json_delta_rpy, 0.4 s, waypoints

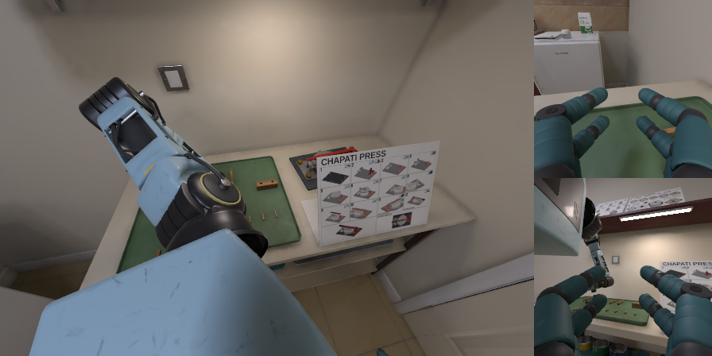R 245 -41 970, -7 86 51, 100 5 5, 36, tips 19 -26 131, 19 26 131, -19 26 131, -19 -27 131. L -77 599 928, -88 42 -22, 43 90 0, 32, tips 18 24 131, 19 -24 131, -19 -24 131, -19 24 131. Base. Head 63 46. Camera 91 72 1411, 31 62 -72, 89 -45 0

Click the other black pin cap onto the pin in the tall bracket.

{"right": {"position": {"x": -0.8, "y": 0.3, "z": 0.2}, "rotation": {"roll": 0.0, "pitch": -0.1, "yaw": 0.0}, "thumb": {"thumb_x": 0.0, "thumb_y": 0.1, "thumb_z": 0.0}, "index": {"index_x": 0.0, "index_y": 0.1, "index_z": -0.1}, "middle": {"middle_x": 0.0, "middle_y": -0.1, "middle_z": 0.1}, "ring": {"ring_x": 0.0, "ring_y": -0.1, "ring_z": -0.1}}, "left": {"position": {"x": -0.8, "y": 0.3, "z": -0.2}, "rotation": {"roll": 0.0, "pitch": -0.1, "yaw": 0.0}, "index": {"index_x": 0.0, "index_y": 0.1, "index_z": 0.0}, "middle": {"middle_x": 0.0, "middle_y": 0.2, "middle_z": -0.1}, "ring": {"ring_x": 0.0, "ring_y": 0.0, "ring_z": -0.1}}, "base": {"forward": 41.7, "left": -11.1, "turn_left": 0.1}}
